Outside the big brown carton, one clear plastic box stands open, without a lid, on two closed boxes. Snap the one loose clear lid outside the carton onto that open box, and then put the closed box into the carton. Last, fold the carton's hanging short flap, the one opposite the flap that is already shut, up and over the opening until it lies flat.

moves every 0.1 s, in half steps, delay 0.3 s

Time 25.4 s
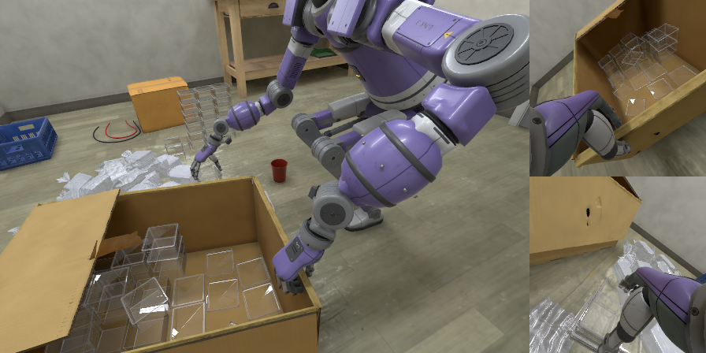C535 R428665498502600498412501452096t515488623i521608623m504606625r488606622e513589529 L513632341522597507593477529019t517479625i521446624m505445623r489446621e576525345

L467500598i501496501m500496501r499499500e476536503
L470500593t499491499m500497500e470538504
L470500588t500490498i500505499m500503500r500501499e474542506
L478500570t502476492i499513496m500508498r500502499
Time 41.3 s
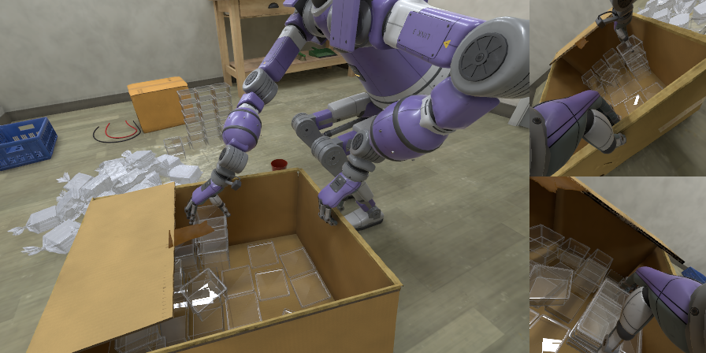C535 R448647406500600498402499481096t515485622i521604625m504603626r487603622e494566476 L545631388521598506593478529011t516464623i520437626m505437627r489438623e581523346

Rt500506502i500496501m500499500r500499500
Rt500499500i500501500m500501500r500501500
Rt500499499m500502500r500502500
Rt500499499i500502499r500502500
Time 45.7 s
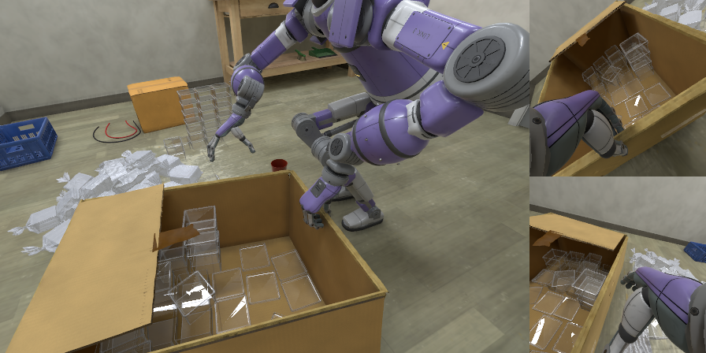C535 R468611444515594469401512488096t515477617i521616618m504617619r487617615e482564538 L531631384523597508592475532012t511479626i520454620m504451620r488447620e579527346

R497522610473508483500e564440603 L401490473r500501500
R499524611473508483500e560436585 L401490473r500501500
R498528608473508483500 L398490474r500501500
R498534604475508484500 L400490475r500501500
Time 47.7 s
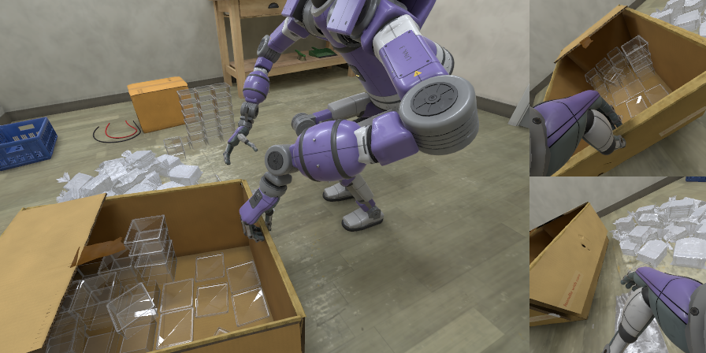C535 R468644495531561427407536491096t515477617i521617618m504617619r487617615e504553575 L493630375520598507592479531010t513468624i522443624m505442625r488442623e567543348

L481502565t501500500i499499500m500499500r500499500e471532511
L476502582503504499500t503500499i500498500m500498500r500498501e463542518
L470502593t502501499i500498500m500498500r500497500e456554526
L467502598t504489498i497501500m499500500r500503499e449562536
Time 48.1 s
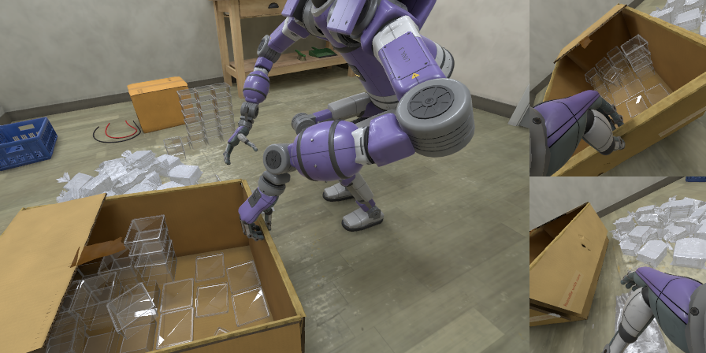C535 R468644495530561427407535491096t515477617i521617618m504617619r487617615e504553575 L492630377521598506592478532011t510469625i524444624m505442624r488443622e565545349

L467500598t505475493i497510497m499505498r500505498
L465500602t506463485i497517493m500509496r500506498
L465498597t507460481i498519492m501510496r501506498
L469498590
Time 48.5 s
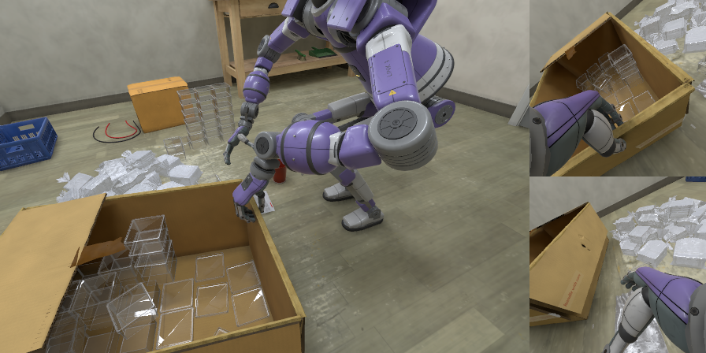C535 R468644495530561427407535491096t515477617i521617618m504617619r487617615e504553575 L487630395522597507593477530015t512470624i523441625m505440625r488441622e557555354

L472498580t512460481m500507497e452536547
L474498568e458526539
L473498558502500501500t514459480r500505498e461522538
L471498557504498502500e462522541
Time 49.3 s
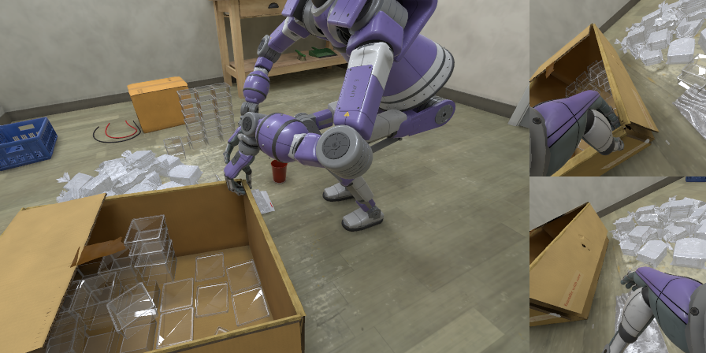C535 R468644495530561427407535491096t515477617i521617618m504617619r487617615e504553575 L477631424522597506592477531011t508470625i519445624m504443623r487444621e539571372

L447496560503494504500
L448496558503494504500e451504557
L445496559501492503500e450500559
L450496555501494503500
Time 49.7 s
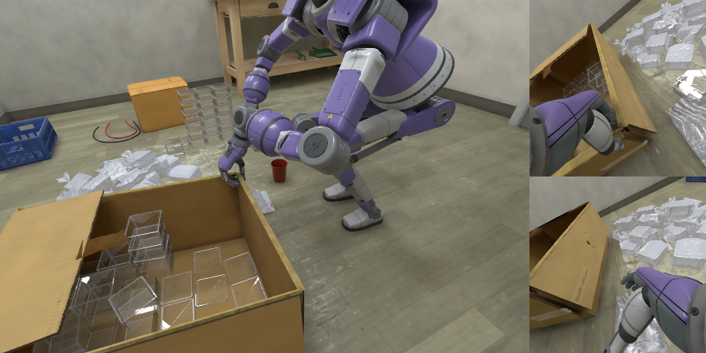C535 R468644495530561427407535491096t515477617i521617618m504617619r487617615e504553575 L470631436522597508590476536010t508471625i519446623m505445623r488445621e531576383

L455496549503496504500
L466496534501496503500
L473496520
L483496507
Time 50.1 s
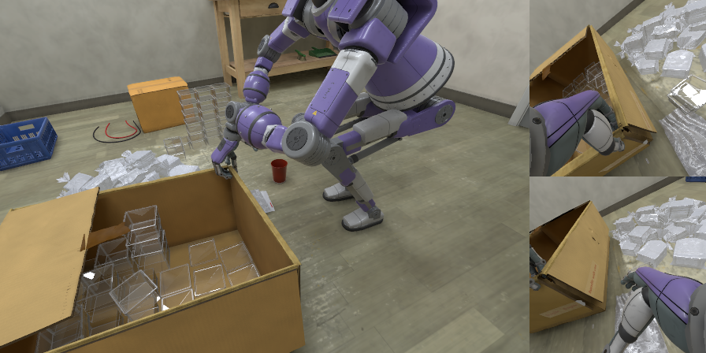C535 R468644495530561427407535491096t515477617i521617618m504617619r487617615e504553575 L462631448522597509588477541011t509471625i519446623m505445623r488446621e522577395

L496496491
L505496482t508466487i501511495m500504498
Lt502488497i500504498m500502499r500501500
L500498487t498502500i499501500m500501500r500499500
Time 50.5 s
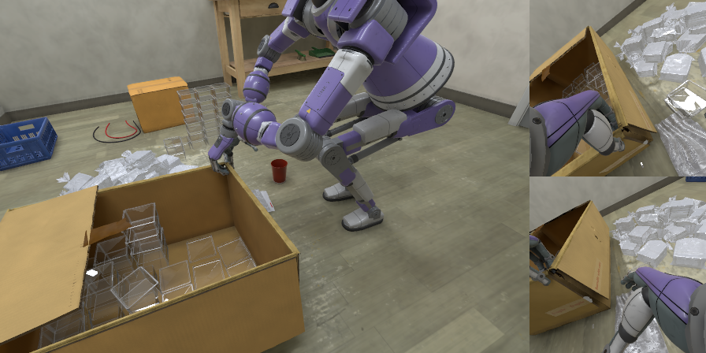C535 R468644495530561427407535491096t515477617i521617618m504617619r487617615e504553575 L460631452521597509587477543011t509471625i519446623m505445623r488446621e519578400

Lt496502500i499500500m500499500
Lt497502500i500499500m500498500r500498500
Lt498501499i500498500m500497500r500497500
Lt500504498i500493500m500494500r500492500
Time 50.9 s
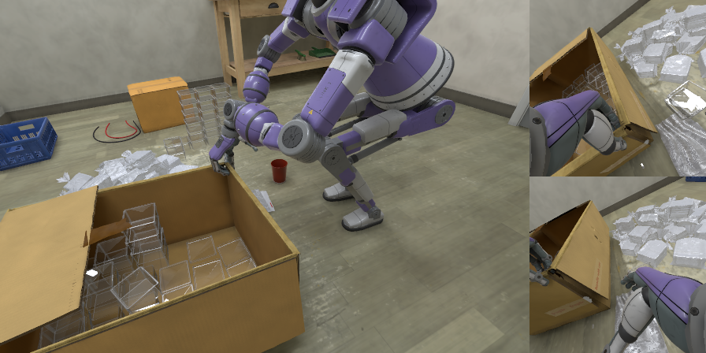C535 R468644495530561427407535491096t515477617i521617618m504617619r487617615e504553575 L460630451520597510588478542013t512472625i519444624m505444623r487445621e521578398

Lt503507498i500486501m500487501r500486501
Lt505506499i501487501m500488502
Lt504502500r500491501
Lt502498501i502497501m500496501r500496500
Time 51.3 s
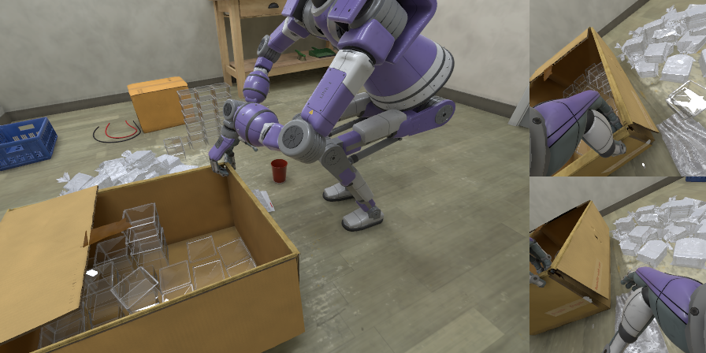C535 R468644495530561427407535491096t515477617i521617618m504617619r487617615e504553575 L460630450520597510588478543020t509476625i519442624m505441623r488441621e521578397

hold
Lt501498500i501499500
Lt501499500
L501498498t501501500i500498500m500498500r500498500
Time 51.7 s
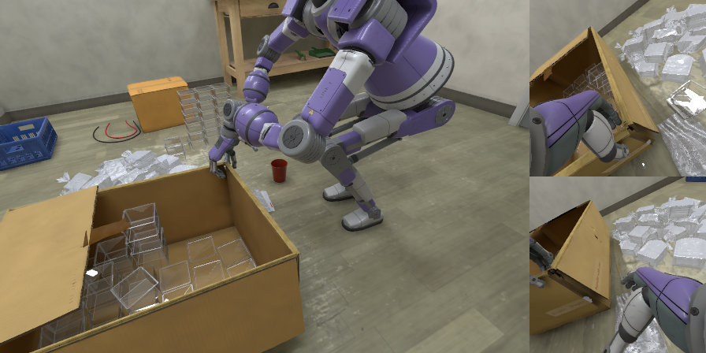C535 R468644495530561427407535491096t515477617i521617618m504617619r487617615e504553575 L460630450520597510588477543036t514480624i520429625m504429625r487428622e521578397

L504484497t500502500i500497500r500497500
L506466497t500503500m500497500
L508446493t500506500i500494500m500494500r500494500e492486482
L512432486t500502500i500498500m500498500r500498500
L521424475t500506500i500494500m500494500r500494500
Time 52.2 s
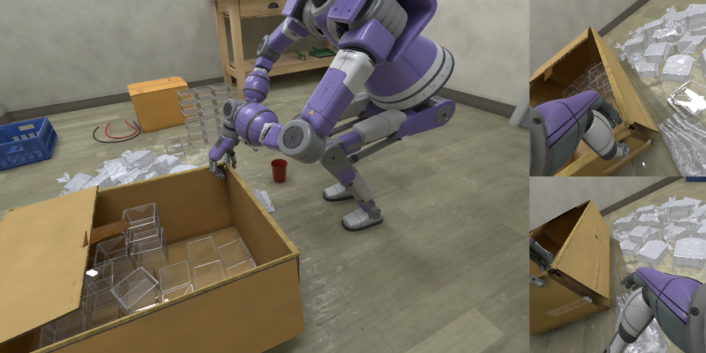C535 R468644495531561427407535491096t515477617i521617618m504617619r487617615e504553575 L461629450520597510588477543038t515479624i521427625m504427625r487426622e521577397

L529426463501500498500t500502500i500498500m500498500r500498500
L532434454t500507500i500493500m500493500r500493500
L533440452t500502500i500498500m500499500r500499500e513480450
L528456461t500507500i500494500m500494500r500494500
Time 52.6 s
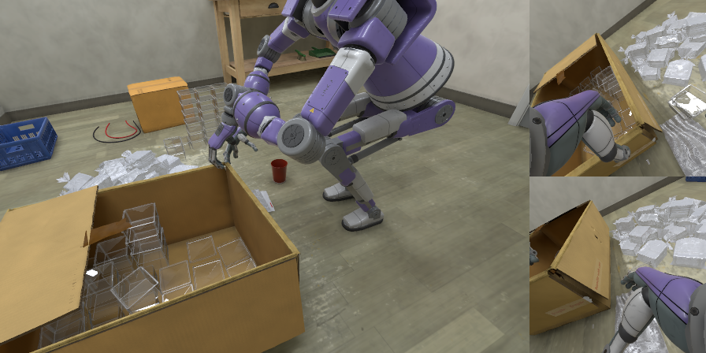C535 R468644495531561427407535491096t515477617i521617618m504617619r487617615e504553575 L463616447520597510588478543047t515484624i521422625m504422625r487422622e520575392

L519472474t500509500i500492500m500492500r500492500
L509486487
hold
hold
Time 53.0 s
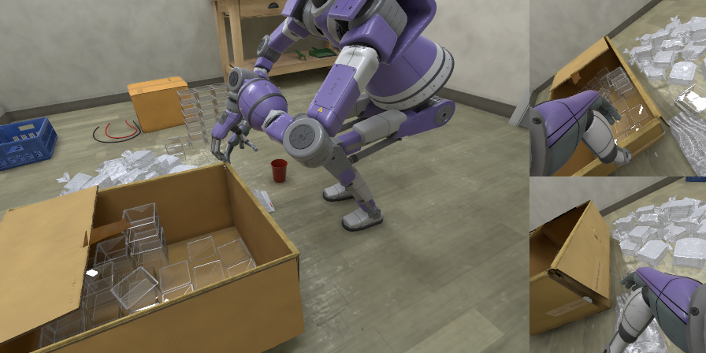C535 R468644495530561427407535491096t515477617i521617618m504617619r487617615e504553575 L470603437520597510588478542057t515489624i521417625m504417625r487417622e523571383

L500502500
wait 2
Rt505503502i500501499
Rt532523505i502509495m500506499r500502500
Rt558555496i503513492m500515496r499510496
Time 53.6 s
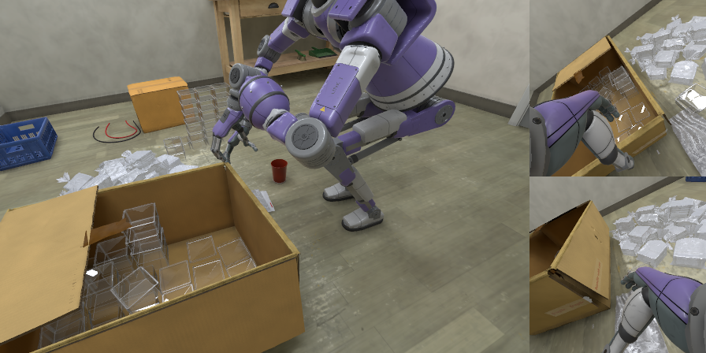C535 R468644495530561427407535491096t515477617i521617618m504617619r487617615e504553575 L471602436521597510588477542073t515497624i521410625m504410625r487409622e524570381

Rt557583476i504518488m500530488r497516492
Rt522595457i504517486m500528485r496520488
Rt487574461i503512488m500517489r497514490
Rt475541479i501507492m500506495r498509492
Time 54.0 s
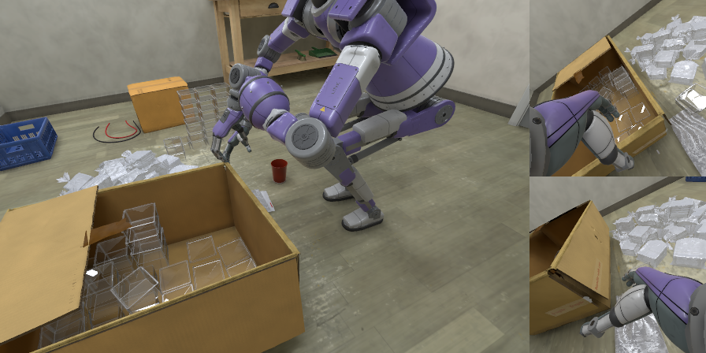C535 R468644495530561427407535491096t562512620i523627611m504628617r487624613e504553575 L471602436521597510588477543073t515497624i521410625m504410625r487409622e524571381

Rt488512495i501502498m501500500
Rt492499505i501494506m500474518r500492506
Rt490490513i502481517m501419517r503445521
Rt480485515i502476518m501395476r506403496
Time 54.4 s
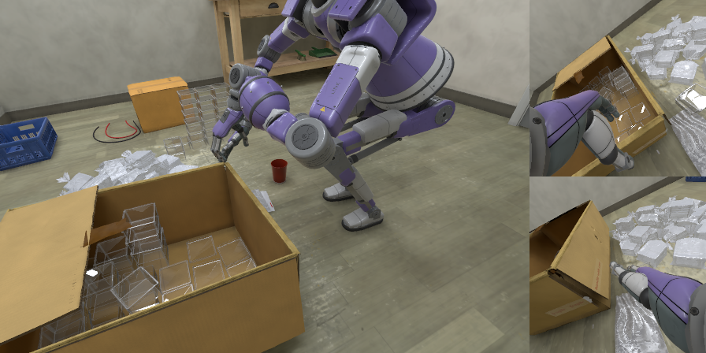C535 R468644495530561427407535491034t563599577i527643598m504652604r483642601e504553575 L471602436521597510588477543073t515497624i521410625m504410625r487409622e524571381

Rt475483511i501475516m501423441r507411454
Rt481491504r501454440
Rt491495501m500497476r500490465
Rt498497500m500500494r501500491
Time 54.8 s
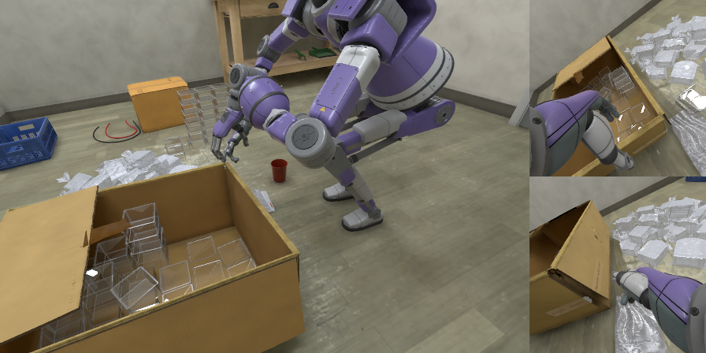C535 R468644495531561427407535491000t547587592i529622615m505551604r490562612e504553575 L471602436521597510588477543073t515497624i521410625m504410625r487409622e524571381

Rt500497501m500500498r501501496
R500496500r501501496 L500496500e508510511
R500484500e499486502 L500484500e522528535
R500468500e500472504 L502468501e530534557
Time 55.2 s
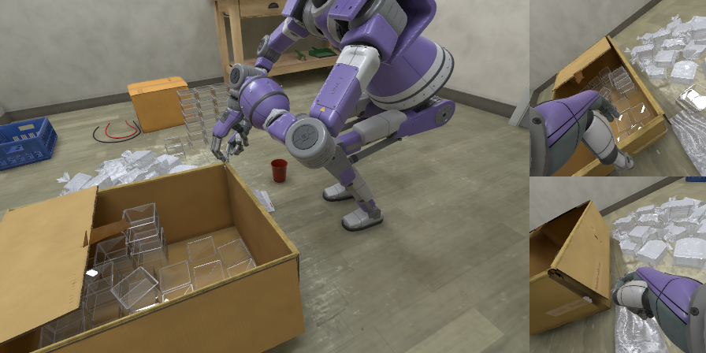C535 R468644495530561427407535491000t533580594i529610621m505540565r490537563e504553575 L471602436521597510588477543073t515497624i521410625m504410625r487409622e524571381

R500456500e502462505 L502456501e530524566
R498454499e501458503 L500456500e521500550
R500464500e498464499 L500466500e513482523
R500482500 L498482499
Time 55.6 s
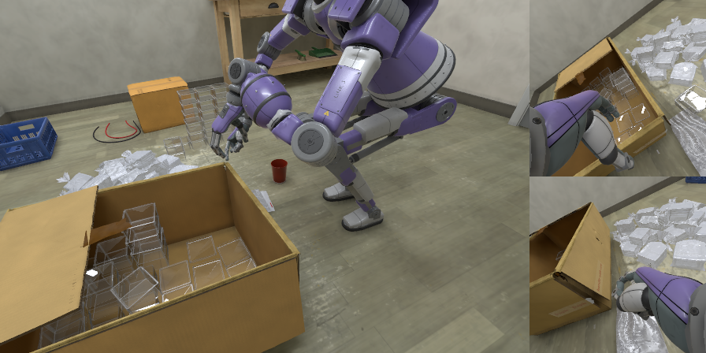C535 R468640495530561427407536491000t533578595i529610621m505540564r490538559e505550576 L471597436521597511588477542073t515497624i521410625m504410625r487409622e527575388

hold
hold
hold
L500500500
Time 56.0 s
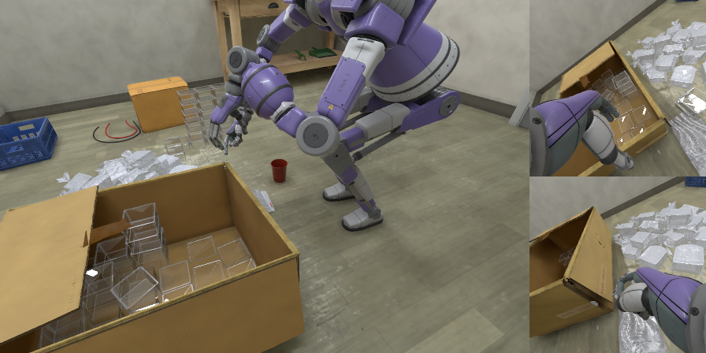C535 R468634495530561427407535491000t533578595i529610621m505540564r490538559e505543576 L471591436521597510588477543073t515497624i521410625m504410625r487409622e530573394

R499502497 L501498498t500501500i500498500m500498500r500498500
R501514489497500496500 L501486489e489480471
R504530477496500495500 L503470479499502502500t500503500i500497500m500497500r500497500e480458446
R506550460493498492500 L502450462499504502500t500503500i500497500m500497500r500497500e474438427
R511568451492498489500e453542431 L504432455499506502500m500497500e477428421
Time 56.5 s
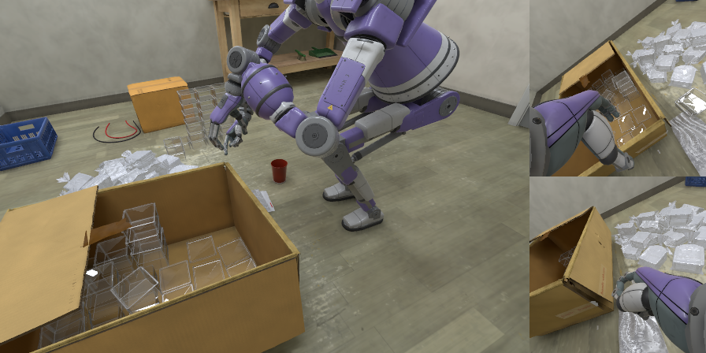C535 R468634495531561427407536491000t533578595i529610621m505540564r490538559e505544576 L471591436521597510588477542074t515498624i521408625m504409625r487408622e530573394

R508580440491498488500e450550411 L503420445499506502500t500505500i500495500m500495500r500495500e483422422
R508584439491498488500e463558400 L505416441499506502500t501503500i500497500m500497500r500497500e491426429
R512580436491496488500 L506416439498508504500t501506500i500494500m500494500r500493500e499422431
R511572438491498491500 L505416441498508504500t500503500i500498500m500497500r500497500e506412430
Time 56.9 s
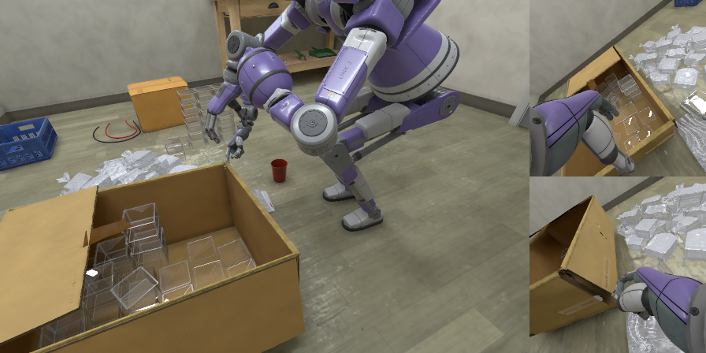C535 R470646486535554424410541488000t533578595i529610621m505540564r490538559e498550567 L472579427519598509589479540081t514501624i521405625m504405625r487405622e525562381

R514562437494500494500 L504418443499506502500t500506499i500495499m500493500r500494500e513406434
R515550440497500496500 L505426448499506502500t500502499i500498499m500497500r500497500e519412444
R512538452 L503446461t500504499i500495499m500495500r500495500e520432459
R511526463 L502462471e518450471
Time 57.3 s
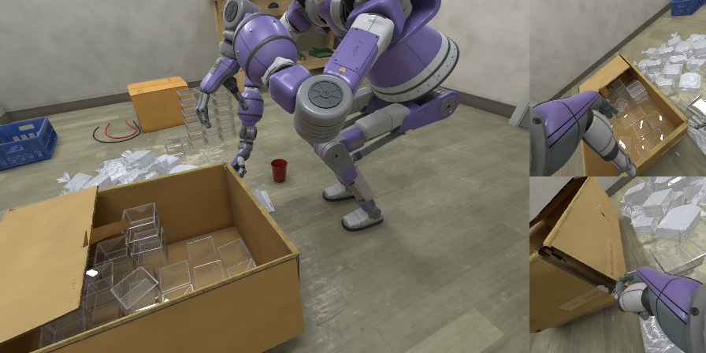C535 R473661473541545421414547482000t533578595i529610621m505540564r490538559e492562545 L473562415517598506592482535093t515507624i521400626m504399625r487399622e525545366

R506514481 L500480487500502500500e509472487
hold
hold
hold
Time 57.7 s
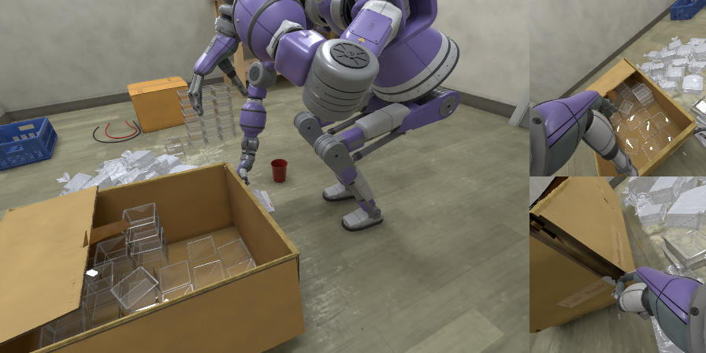C535 R475668463542544420414548481000t533578595i529610621m505540564r490538559e495570531 L473551407516598506593483533096t515511623i522394624m504394625r487393622e528530357

L500500500
R501502498
R504504493
R503504490
R502506492
R503506490
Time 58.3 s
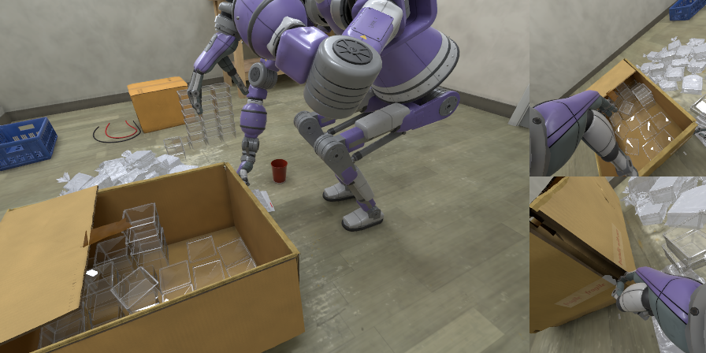C535 R475669463542544421414548482000t533578595i529610621m505540564r490538559e496571530 L473551407516599506593483533096t515512623i522394624m504394625r487393622e529529356

R506504489
R500500500500500500500
R501498503i501497501
hold
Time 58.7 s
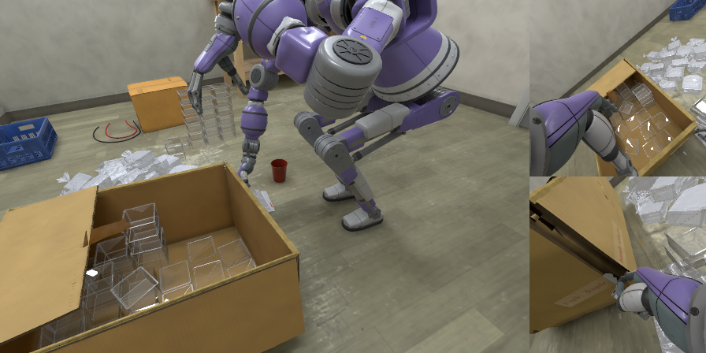C535 R476670461541545421414548482000t533578595i529611621m505540564r490538559e497572528 L473551407516599506593483533096t515512623i522394624m504394625r487393622e529529356

Ri500497501
hold
hold
R510498499
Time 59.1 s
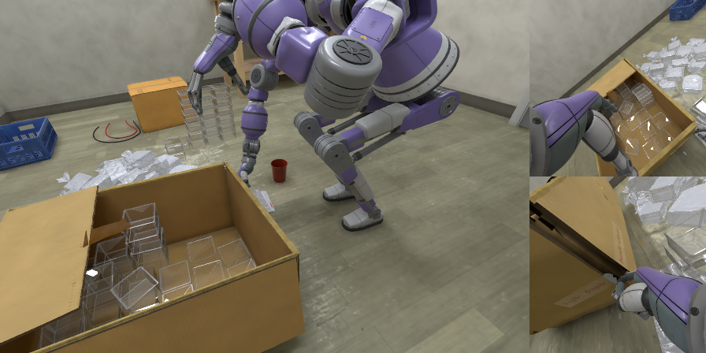C535 R476670462541545420414548483000t533578595i529611621m505540564r490538559e497572529 L473551407516599506593483533096t515512623i522394624m504394625r487393622e529529356

R517498498
R526498503i501496501
R530500507
R522500514i501493502
R506500515i500494502
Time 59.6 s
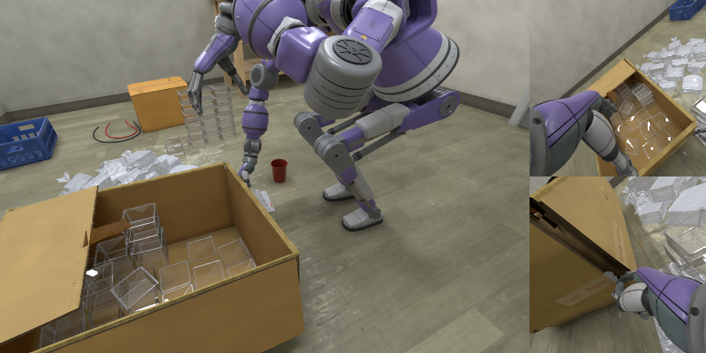C535 R477670462541545420414548483000t533578595i529613620m505540564r490538559e497572530 L473551407516599506593483533096t515512623i522394624m504394625r487393622e529529356

R491500509i500494502
R479500500i500495502
R479500493i500501500
R480500491i500504499
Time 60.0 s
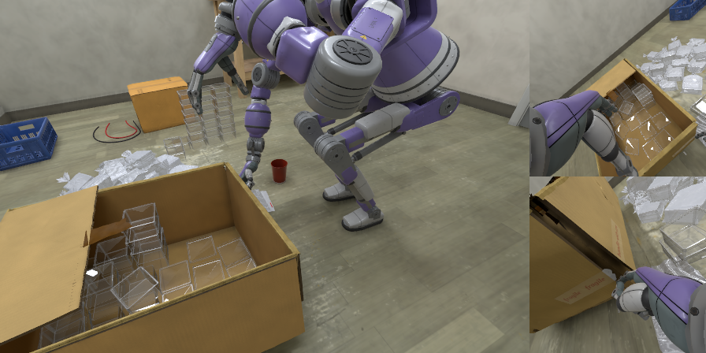C535 R480669464541545420414548483000t533578595i529608621m505540564r490538559e499572534 L473551407516599506593483533096t515512623i522394624m504394625r487393622e529529356

R487500495
hold
hold
R507504488500498500500
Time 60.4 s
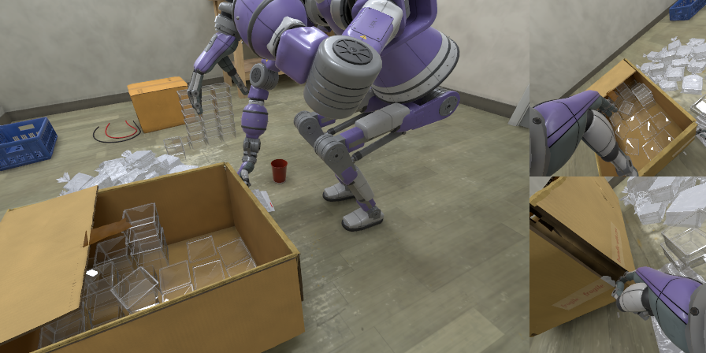C535 R476669463541544420414548482000t533578595i529609622m505540564r490538559e497571531 L473551407516599505593483533096t515512623i522394624m504394625r487393622e529529356

R514510478501498498500
R523510474503500495500
R527508480504504489500
R536494497509506480500
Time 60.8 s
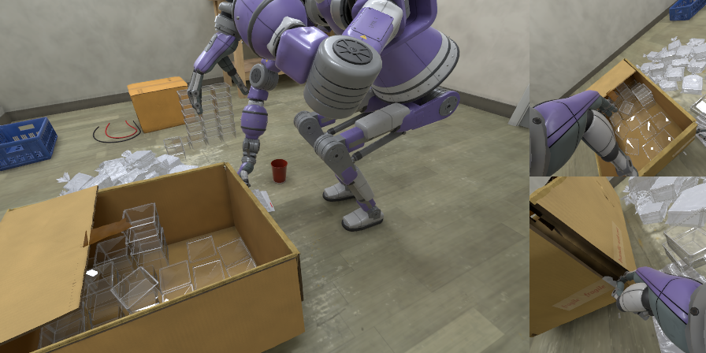C535 R477670461542544421414548481000t533578595i529610621m505540564r490538559e497572529 L473551407516599506593483533096t515512623i522394624m504394625r487393622e529529356

R546480512513506473500i499498501
R548468521514508466500
R548462521515508465500i499497501
R549458520517508464500
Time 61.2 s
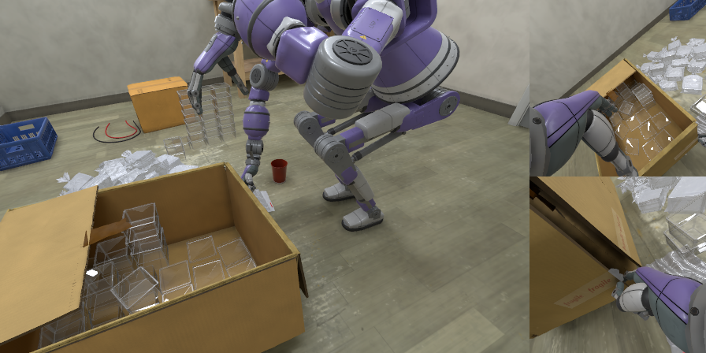C535 R483670459544544422420558487000t533578595i529611621m505540564r490538559e497572529 L473551407516599506593483533096t515512623i522394624m504394625r487393622e529529356

R545456518516508466500
R541452516518508467500i499497501
R540448515519508465500i500497502
R536444513518508467500
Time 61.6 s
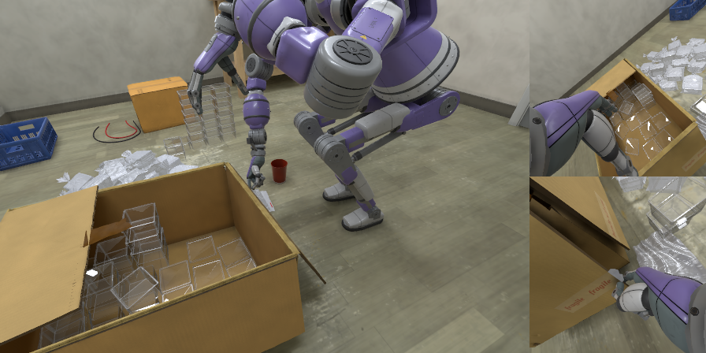C535 R493662463550541423436577499000t533578595i529611621m505540564r490538559e492564541 L473551407516599506593483533096t515512623i522394624m504394625r487393622e529529356

R536438513520508468500
R541424513517508468500e477448526
R544408515517510468500i500498501e483444536
R540400515513510473500e490444543
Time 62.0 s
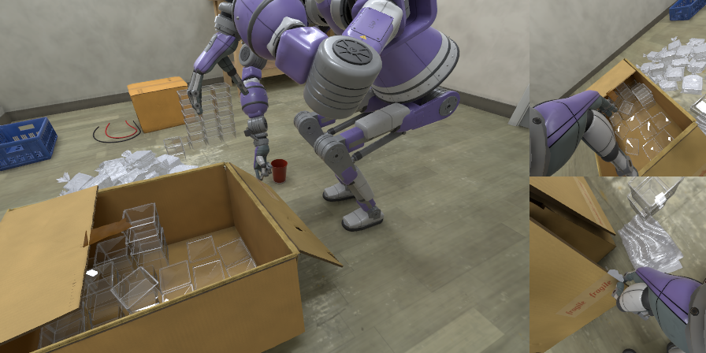C535 R501651467554539425456589515000t533578595i529611621m505540564r490538559e486555547 L473551407516599506593483533096t515512623i522394624m504394625r487393622e529529356

R533392511511510476500e493442542
R521386507511510476500i499498501
R509386500511508476500
R497386494511508476500i499498500
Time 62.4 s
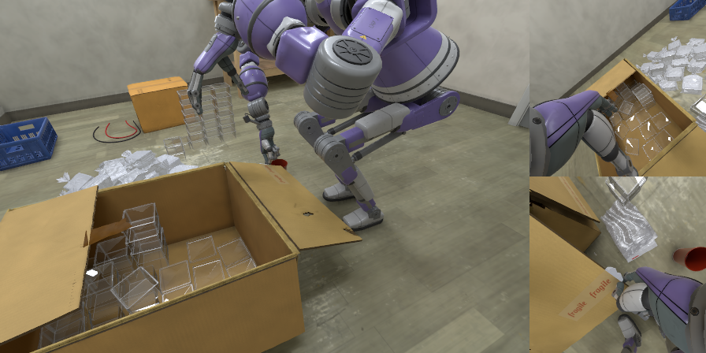C535 R509632471556536425477593528000t533578595i530611621m505540564r490538559e483544554 L473551407516598506593483533096t515512623i522394624m504394625r487393622e529529356

R486386488510508478500e489440512
R474388481510510478500i499497501e485442503
R462392477510510478500i499495501e484446496
R451398473510508478500i499494502e482452488
